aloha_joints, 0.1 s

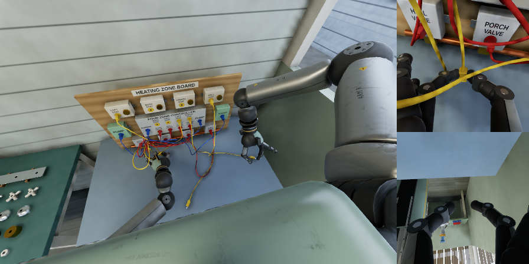R joints 104 44 -136 107 -79 25 -133, 328 -347 187, -57 -14 -81, 13 -99 8, 25, tips 0 -22 145, 23 102 129, 0 21 146, -23 103 129. L joints 3 18 -59 96 59 -35 106, 536 114 61, 87 12 -47, 14 -99 1, 6, tips 0 13 143, 23 -85 142, 0 -11 146, -23 -82 143. Torso joints 857. Base. Camera 126 -19 775, 58 -14 -80, -24 -97 0
[0.052, 0.314, -1.033, 1.668, 1.034, -0.610, 1.846, 0.05, 0.000, 0.013, 0.143, 0.023, -0.085, 0.142, 0.000, -0.011, 0.146, -0.023, -0.082, 0.143, 1.821, 0.760, -2.375, 1.867, -1.385, 0.433, -2.315, 0.20, 0.000, -0.022, 0.145, 0.023, 0.102, 0.129, 0.000, 0.021, 0.146, -0.023, 0.103, 0.129, 0.857, 0.000, 0.000, 0.000]

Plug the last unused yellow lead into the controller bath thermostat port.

[0.050, 0.314, -1.034, 1.670, 1.036, -0.609, 1.843, 0.00, 0.000, -0.022, 0.120, 0.023, -0.082, 0.144, 0.000, 0.039, 0.100, -0.023, -0.081, 0.144, 1.821, 0.760, -2.375, 1.867, -1.385, 0.433, -2.315, 0.20, 0.000, -0.022, 0.144, 0.023, 0.102, 0.129, 0.000, 0.021, 0.146, -0.023, 0.103, 0.129, 0.857, 0.000, 0.000, 0.000]
